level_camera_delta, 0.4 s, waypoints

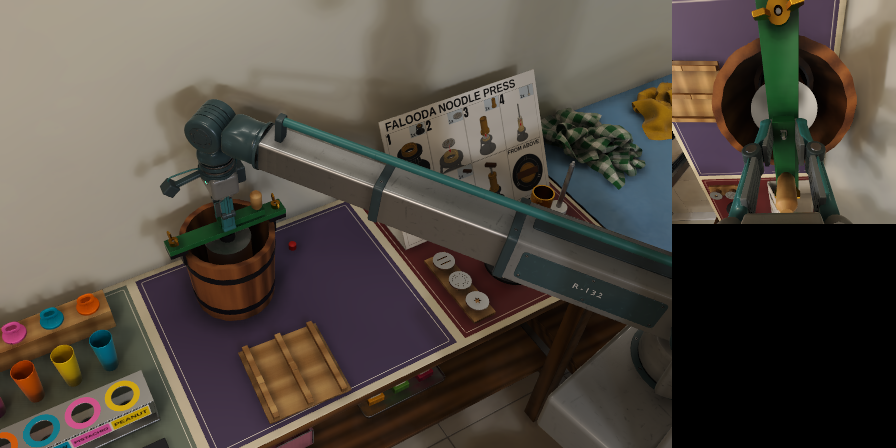R -202 1010 955, 0 100 0, -48 0 88, 24. Base. Camera 1234, 1 73 68, 100 -1 0

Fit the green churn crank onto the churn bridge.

R500502500500500500514 B500500500
